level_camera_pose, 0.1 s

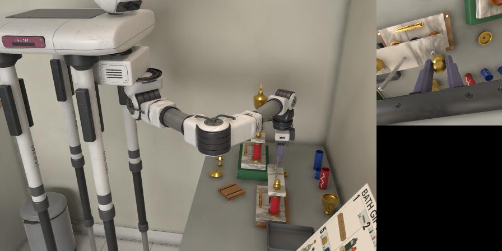R 315 678 1120, 1 100 0, 19 0 98, 23. Base. Camera 856, -1 44 90, 100 3 0
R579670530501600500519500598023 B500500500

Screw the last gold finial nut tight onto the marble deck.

R577671529501600500518500598000
